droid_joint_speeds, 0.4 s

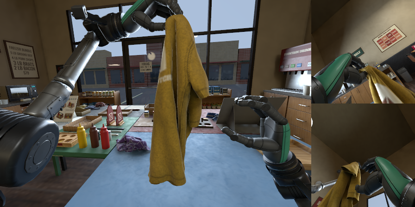R joints 42 11 0 99 153 -56 -76, 524 -126 337, 11 93 36, -5 -36 93, 56, tips 15 11 124, 21 82 125, 4 82 125, -12 83 121, -28 85 109. L joints 120 8 -22 36 120 -84 -42, 562 8 555, -10 -84 -53, 5 53 -85, 0, tips 18 -45 121, 21 -61 125, 4 -59 124, -12 -56 122, -27 -57 109. Torso joints 142. Base. Head 8 -4. Camera 217 12 432, 97 14 -19, 13 -99 -4

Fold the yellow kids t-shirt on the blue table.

[0.02, -0.40, -0.07, -0.07, 0.09, -0.02, -0.20, 0.42, 0.000, 0.000, 0.000, 0.000, 0.000, 0.000, 0.000, 0.000, 0.000, 0.000, 0.000, 0.000, 0.000, 0.000, 0.000, 0.05, -0.02, 0.00, -0.08, 0.00, -0.02, -0.02, 1.00, 0.000, 0.000, 0.000, 0.000, 0.000, 0.000, 0.000, 0.000, 0.000, 0.000, 0.000, 0.000, 0.000, 0.000, 0.000, -0.001, 0.000, 0.000, 0.000, 0.00, 0.00]
